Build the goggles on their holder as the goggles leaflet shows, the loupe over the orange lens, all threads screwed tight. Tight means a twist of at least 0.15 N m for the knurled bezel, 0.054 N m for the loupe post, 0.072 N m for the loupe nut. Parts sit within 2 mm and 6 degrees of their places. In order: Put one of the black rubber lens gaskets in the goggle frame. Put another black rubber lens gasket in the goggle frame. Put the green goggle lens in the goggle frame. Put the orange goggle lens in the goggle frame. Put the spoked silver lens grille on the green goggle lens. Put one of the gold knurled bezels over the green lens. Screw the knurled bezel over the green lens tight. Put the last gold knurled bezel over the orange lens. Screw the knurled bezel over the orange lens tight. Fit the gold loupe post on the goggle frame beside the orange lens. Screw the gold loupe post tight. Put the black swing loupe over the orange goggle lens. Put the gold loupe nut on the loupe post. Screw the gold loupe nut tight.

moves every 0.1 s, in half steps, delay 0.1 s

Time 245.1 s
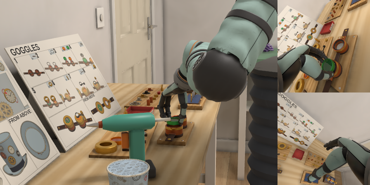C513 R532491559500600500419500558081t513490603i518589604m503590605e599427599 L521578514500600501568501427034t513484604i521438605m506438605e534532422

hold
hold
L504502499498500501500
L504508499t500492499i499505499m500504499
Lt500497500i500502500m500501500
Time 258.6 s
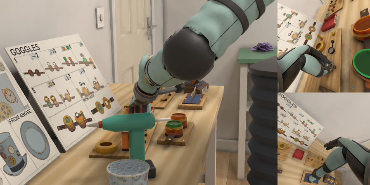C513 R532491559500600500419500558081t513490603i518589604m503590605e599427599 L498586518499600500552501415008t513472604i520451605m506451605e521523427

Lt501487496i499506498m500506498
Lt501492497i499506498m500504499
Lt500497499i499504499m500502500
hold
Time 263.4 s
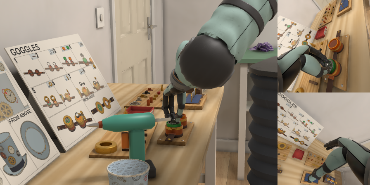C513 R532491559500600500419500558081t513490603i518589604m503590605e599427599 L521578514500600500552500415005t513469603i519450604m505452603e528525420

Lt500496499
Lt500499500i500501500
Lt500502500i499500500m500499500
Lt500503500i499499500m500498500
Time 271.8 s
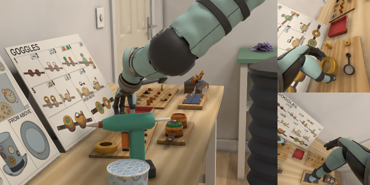C513 R532491559500600500419500558081t513490603i518589604m503590605e599427599 L488582533500600499552499415048t513493605i521432605m505432605e515523443

L523456486500472500500
L538464480500466500500
L547476475500464500500
L550482472500464500500
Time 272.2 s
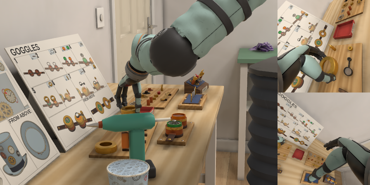C513 R531491559500600500419500558081t513490603i518589604m503590605e600427599 L493574531500600500566500425048t513493605i521432605m505432605e517524439

L550486472498464501500
L549488474498464501500
L549488474500462500500
L550490472500462500500
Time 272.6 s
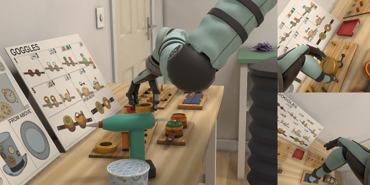C513 R532491559500600500419500558081t513490603i518589604m503590605e599427599 L503571525500600500584500446048t513493605i521432605m505432605e525531437

L552492471498464501500
L554496471498464501500e566544511
L556502470498464501500e573542511
L547516475498464501500e573538513
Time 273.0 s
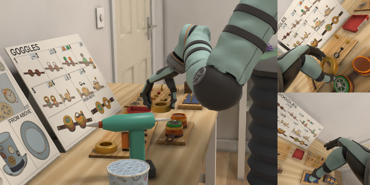C513 R532491559500600500419500558081t513490603i518589604m503590605e599427599 L515569518500600501597500475048t513493605i521432605m505432605e542543438

L534526481498468501500e562530512
L520526490498480501500e535514506
L509522495e508502500
L504512499
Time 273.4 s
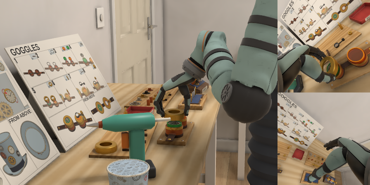C513 R532491559500600500419500558081t513490603i518589604m503590605e599427599 L521574514500600500600500494048t513493605i521432605m505432605e550547440

hold
hold
hold
L501506497
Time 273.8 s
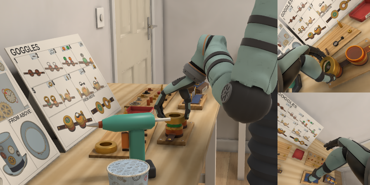C513 R532491559500600500419500558081t513490603i518589604m503590605e599427599 L521576514500600500600500494048t513493605i521432605m505432605e550547439

L499512496
L499512498
L500510500t499488499m500508498
L503506501
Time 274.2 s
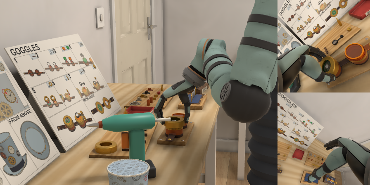C513 R532491559500600500419500558081t513490603i518589604m503590605e599427599 L521579514500600500600500494048t513493605i521432605m505432605e549546438

L503504501500508500500
L503500501502546499500e428456458
L502498499502588499500
L501498497499606498500
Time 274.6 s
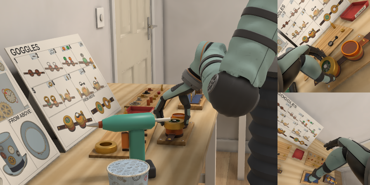C513 R532491559500600500419500558081t513490603i518589604m503590605e599427599 L521580515500600500595500470048t512493604i520432605m505432605e542542434

L503498497499608498500e391380453
L503498497499610498500
L503500497499610498500t501487500
L506500498501610497500
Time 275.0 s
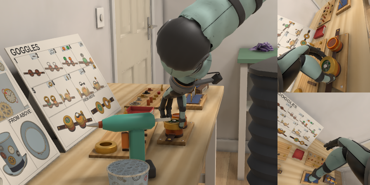C513 R531491559500600500419500558081t513490603i518589604m503590605e599427599 L521580514499600499542499409048t512493604i521432605m505432605e519518424

L505498496501604496500
L501498497501578497500e436398570
L499498498501550497500t504488499i499506500
L503498497499538498500e467434569
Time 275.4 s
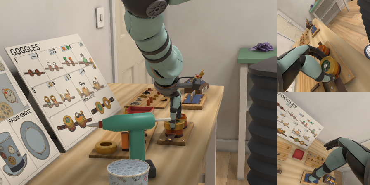C513 R531491559500600500419500558081t513490603i518589604m503590605e599427599 L521580514500600501473501404048t513493605i521431605m505432605e501491436

L503498497498534501500e475442573
L499498498498534501500e485466553
L499500498498538501500t500489499
L503500497498564501500
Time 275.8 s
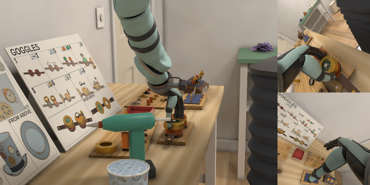C513 R532491559500600500419500558081t513490603i518589604m503590605e599427599 L521580514500600500452500412048t515492605i521431605m505431605e498483445

L503498497500594500500
L503498497501606497500
L501498497499604498500t500492500i499506500m501508499
L502498499498568501500t501497500i500502500m500503500e498508553
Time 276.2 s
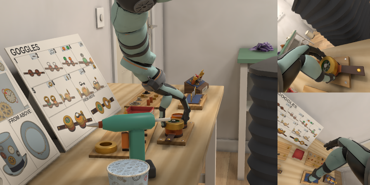C513 R532491559500600500419500558081t513490603i518589604m503590605e600427599 L521580514500600501407500464048t512492604i520431605m505431605e500493447

L502496499498520501500t501500500i500499500m500499500
L502496499500464500500t501501500i500498500
L501496497500416500500t500501500i500498500m500498500
L501496497500394500500t500502500i500498500m500498500e502474439
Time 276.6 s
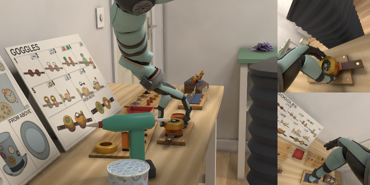C513 R532491559500600500419500558081t513490603i518589604m503590605e600427599 L521580514500600500407500463052t513494604i521429606m505429605e499494451

L501498497501392502500t500504500i500496500m500496500
L503496501501416502500t500503500i500497500
L505494503502444499500e493466511
L508494504501458497500
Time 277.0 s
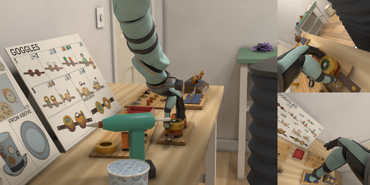C513 R532491559500600500419500558081t513490603i518589604m503590605e600427599 L521580514499600499452499412059t513497604i521425606m505425605e498486444

L509496501501462497500
L504496499503460501500
R505496496500500500500 L501498497501448502500t500499500i499500500
L502498499501420502500
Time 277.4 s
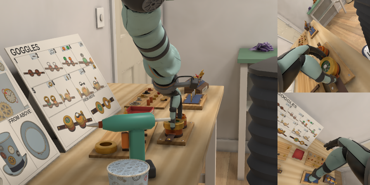C513 R532491559500600500419500558081t513490603i518589604m503590605e600427599 L522580514501600499487499401059t513497604i520425606m505425605e505497431

L501498502501398502500
L498496501501388504500
L500496500501388504500e582614499
R503498501 L503496501501390504500
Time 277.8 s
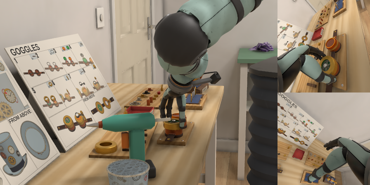C513 R532491559500600500419500558081t513490603i518589604m503590605e600427599 L521580514501600499555499416058t513496604i520425606m505425605e517516423

L503496501501390502500
L502498499499390503500
L506498498497412503500e615586573
L508498500497456503500
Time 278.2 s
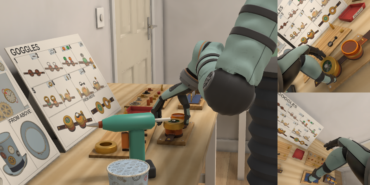C513 R532491559500600500419500558081t513490603i518589604m503590605e600427599 L521580514501600501598499482058t513496604i520425606m505425605e540541432

hold
L503500501498498501500
L502498499
hold
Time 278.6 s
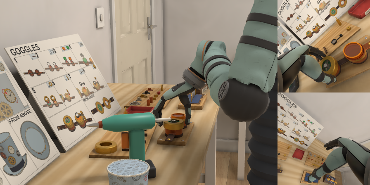C513 R532491559500600500419500558081t513490603i518589604m503590605e599427599 L521580514501600500600499495058t513496604i520425606m505425605e548546438

Lt500495500i500504500m501505500
L503498501500502500500
L503498501500504500500t500495500i500504500m500505500
L502498499500504500500t500496500i500504500m500504500
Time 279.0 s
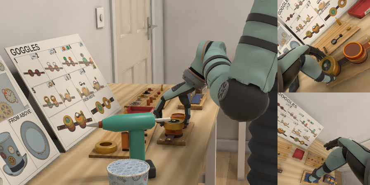C513 R532491559500600500419500558081t513490603i518589604m503590605e599427599 L521580514500600500600499493051t513493604i520428606m506429605e548546438

L502498499500524500500i500501500m500501500
L503498501501566502500t500492500i500503500m500503500
L503498501502596499500t500487499i500505500m500505499e375398435
L501498497501606497500
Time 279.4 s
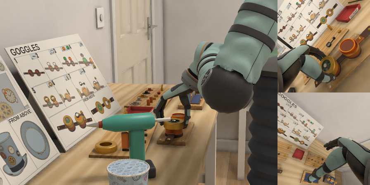C513 R532491559500600500419500558081t513490603i518589604m503590605e599427599 L521580514499600500592501461050t512492605i520429606m505429605e539540432

L501498497499608498500t502487499i500506500m500507499
L504498499499610498500
L504498501499610498500i499507499e419384509
L506498500501608496500
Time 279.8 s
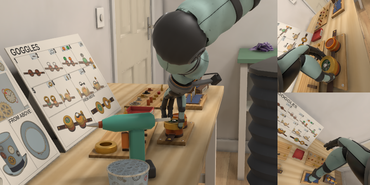C513 R532491559500600500419500558081t513490603i518589604m503590605e600427599 L521580514499600499523500403048t513491604i520429605m505430605e512509425

L504498499501594496500
L500496500501564497500
L502496499499544498500
L506496500499540498500e466422590
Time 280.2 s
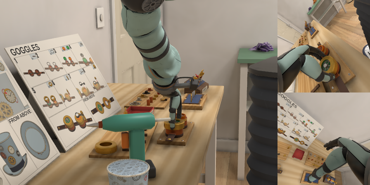C513 R531491559500600500419500558081t513490603i518589604m503590605e600427599 L521580514500600500472500404048t513491604i520430605m505430605e502493434

L500498500498538501500e481456560
L497498499499538503500
L504498499498562501500
L506498498499592498500
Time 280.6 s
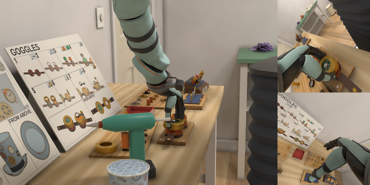C513 R532491559500600500419500558081t513490603i518589604m503590605e600427599 L521580514499600499444499417048t515491605i520429605m505430605e498484444

L504498499501606497500e504542541
L504498499501604497500t499490499i499506500m501506499
L503496501500572500500t500496500i500502500m500503500
Lt501500500i500499500m499500500
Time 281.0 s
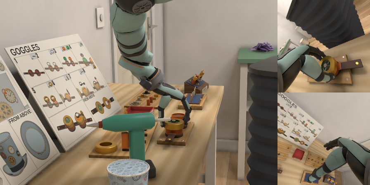C513 R531491559500600500419500558081t513490603i518589604m503590605e599427599 L521580514501600501403501477049t513491604i520429605m505430605e499494451

L504496499498470501500t501501500m500499500
L503496497498420501500t500501500i500498500m500498500e500486448
L503498497500396500500t500502500i500498500m500498500
L502498499501392502500t501503500i500497500m500497500e496460461
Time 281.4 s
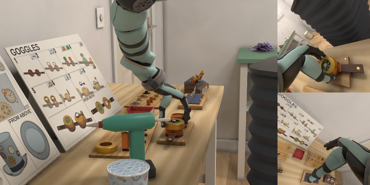C513 R532491559500600500419500558081t513490603i518589604m503590605e600427599 L521580514500600499421499438053t513493605i520427605m504427605e500492445

L501496502503416501500i500498500
L503494503504446499500t500501500
L506494500501462497500t500501500
L509496501501468497500t499500500m501500500e509524463
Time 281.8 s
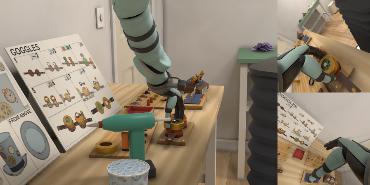C513 R532491559500600500419500558081t513490603i518589604m503590605e600427599 L521580514500600500459500409057t514495605i520425605m504425605e498483445

L506496500502466499500i500501500e524560436
L501496497501466502500t499500500
L501498497501454502500
L504500501500426500500
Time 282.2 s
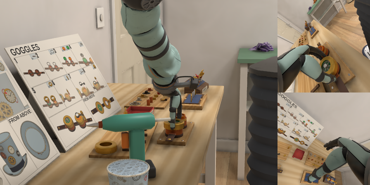C513 R532491559500600500419500558081t513490603i518589604m503590605e600427599 L521580514501600500481500402057t513496605i520426605m505425605e502492435

L501498502501400502500
L498496501501390504500
L500494500501388504500e578612496
L502496499501388502500
